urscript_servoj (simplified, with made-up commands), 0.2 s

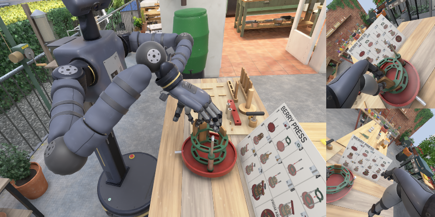R joints 74 57 -44 111 -115 98 -139, 538 -290 387, 0 0 -100, 100 0 0, 96, tips 15 -12 123, 21 106 124, 4 106 125, -13 107 122, -28 104 102. L joints 88 8 -98 101 46 -79 89, 510 -93 204, 5 -1 -100, -98 20 -5, 5, tips 16 -35 124, 23 -55 126, 7 -56 125, -11 -43 56, -22 -42 51. Torso joints 737. Base. Camera 598 -703 745, -28 75 -59, 95 28 -10
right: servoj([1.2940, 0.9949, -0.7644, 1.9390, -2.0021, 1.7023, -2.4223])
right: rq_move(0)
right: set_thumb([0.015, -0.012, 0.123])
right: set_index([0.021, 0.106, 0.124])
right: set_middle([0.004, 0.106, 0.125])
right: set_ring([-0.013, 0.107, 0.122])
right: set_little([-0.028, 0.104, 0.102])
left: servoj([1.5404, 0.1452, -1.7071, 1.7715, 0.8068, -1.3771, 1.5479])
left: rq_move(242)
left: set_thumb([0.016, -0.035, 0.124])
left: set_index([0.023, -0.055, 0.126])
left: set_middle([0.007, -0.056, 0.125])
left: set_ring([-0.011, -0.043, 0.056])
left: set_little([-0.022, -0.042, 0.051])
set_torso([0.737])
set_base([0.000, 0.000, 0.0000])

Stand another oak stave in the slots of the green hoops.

left: servoj([1.5179, 0.1442, -1.7223, 1.7693, 0.7783, -1.3681, 1.5590])
left: rq_move(255)
left: set_thumb([0.018, -0.051, 0.118])
left: set_index([0.021, -0.045, 0.122])
left: set_middle([0.006, -0.049, 0.121])
left: set_little([-0.021, -0.041, 0.052])
set_base([0.000, 0.000, 0.0001])
